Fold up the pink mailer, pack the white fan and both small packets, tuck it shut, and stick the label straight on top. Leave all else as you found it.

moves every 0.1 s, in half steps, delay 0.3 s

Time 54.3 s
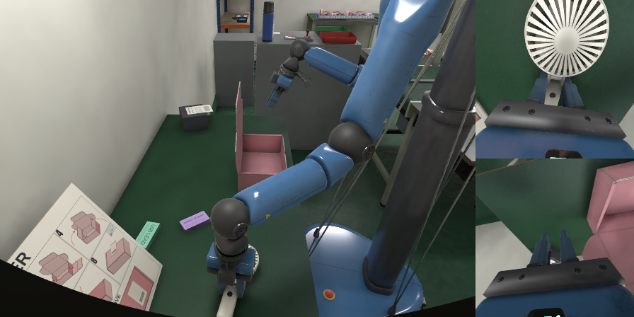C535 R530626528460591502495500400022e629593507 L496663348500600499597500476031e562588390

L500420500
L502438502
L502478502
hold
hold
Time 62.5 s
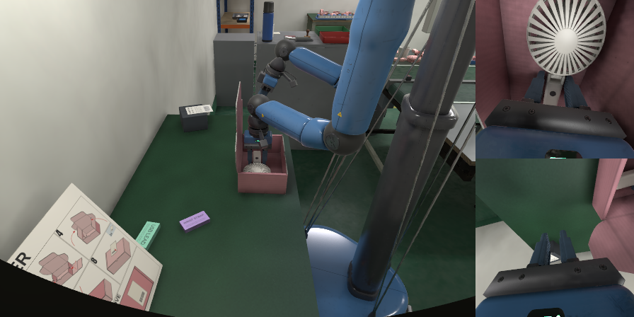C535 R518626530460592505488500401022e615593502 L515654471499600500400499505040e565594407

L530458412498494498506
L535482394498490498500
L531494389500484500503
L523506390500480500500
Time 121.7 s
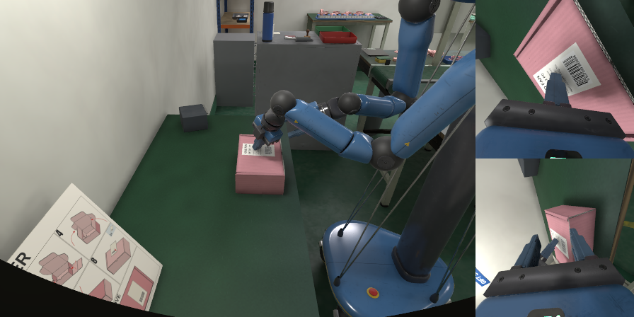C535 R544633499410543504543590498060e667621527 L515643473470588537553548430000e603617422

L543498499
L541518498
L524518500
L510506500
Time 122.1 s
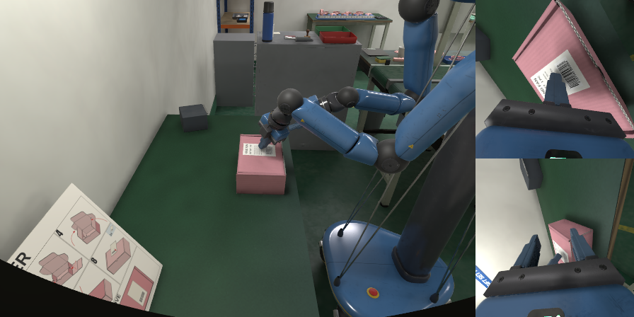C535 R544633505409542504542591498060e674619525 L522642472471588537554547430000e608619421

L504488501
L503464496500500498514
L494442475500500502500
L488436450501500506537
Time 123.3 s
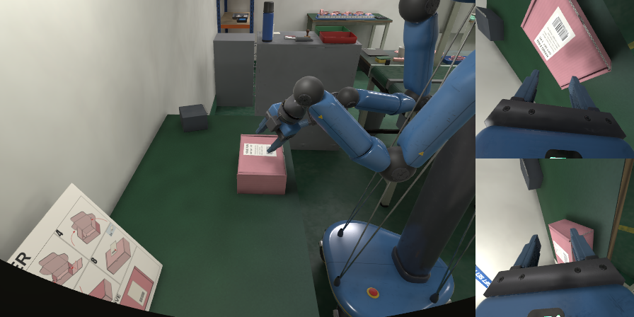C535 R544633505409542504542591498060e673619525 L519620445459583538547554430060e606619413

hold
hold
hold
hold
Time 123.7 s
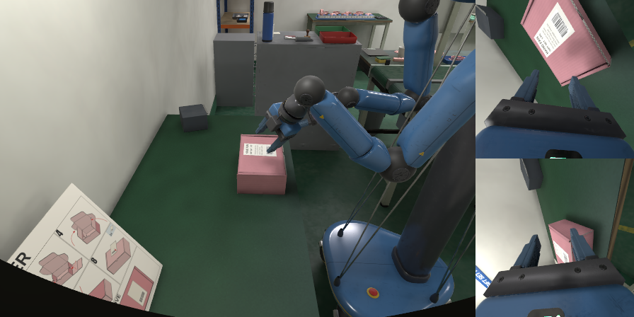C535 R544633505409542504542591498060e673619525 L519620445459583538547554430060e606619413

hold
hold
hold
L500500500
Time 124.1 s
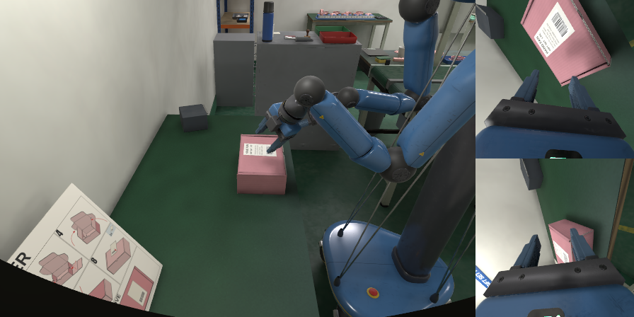C535 R544633505409542504542591498060e673619525 L519620445459583537547554430060e606619413

hold
hold
hold
hold
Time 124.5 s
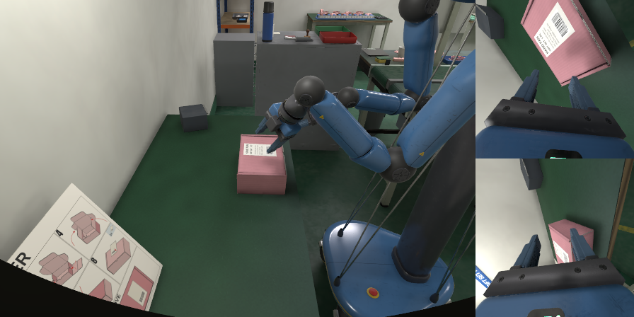C535 R544633505409542504542591498060e673619525 L519620445459583537547554430060e606619413

done
